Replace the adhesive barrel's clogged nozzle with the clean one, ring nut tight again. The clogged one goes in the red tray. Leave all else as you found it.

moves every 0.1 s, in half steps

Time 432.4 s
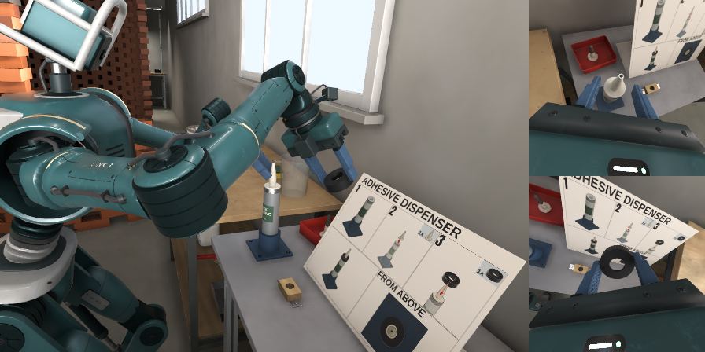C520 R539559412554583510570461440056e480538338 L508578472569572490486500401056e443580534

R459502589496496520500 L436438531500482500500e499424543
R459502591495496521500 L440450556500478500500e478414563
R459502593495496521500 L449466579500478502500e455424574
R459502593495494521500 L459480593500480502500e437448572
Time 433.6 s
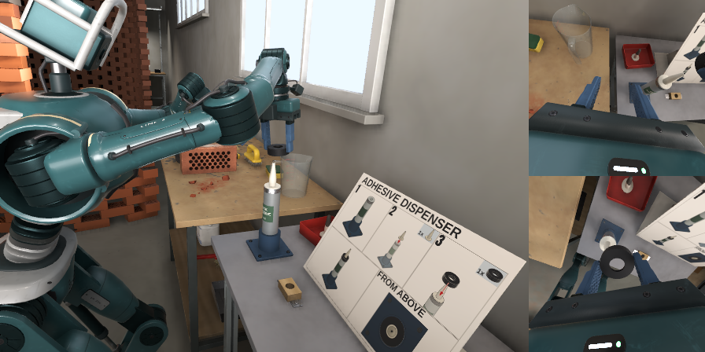C520 R511563470508600502587493451056e489527395 L489565507569572511516500401056e420561560

R482560535498496520500
R492564517499498512500
R497554503499498506500
R500540498
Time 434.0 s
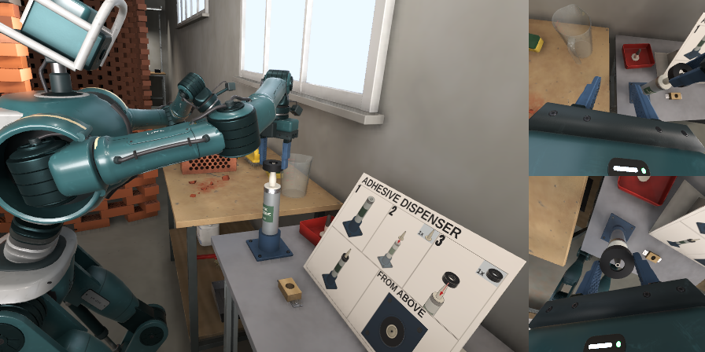C520 R509575473500600500588500453056e490534401 L489565507569572511516500401056e420561560

R500528498
hold
hold
hold
hold
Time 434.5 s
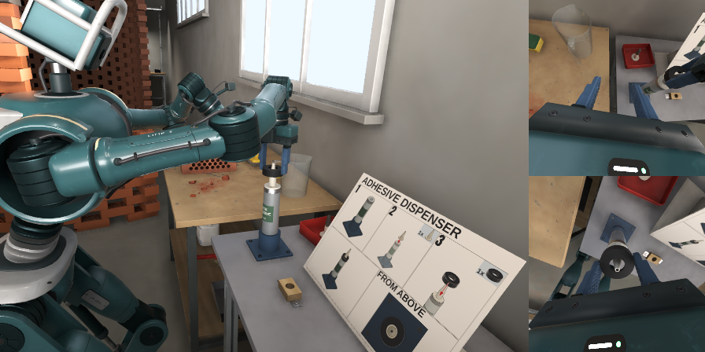C520 R510578473500600500588500453056e490536400 L489565507569572511516500401056e420561560

R502512500
R504524501
R502530500
R502530500
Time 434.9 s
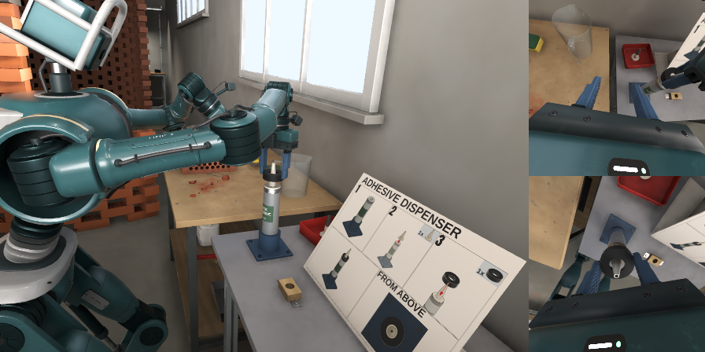C520 R510582473500600500588500453056e491538400 L489565507569572511516500401056e420561560

R500526500
R500520500
R500514500
R500512500
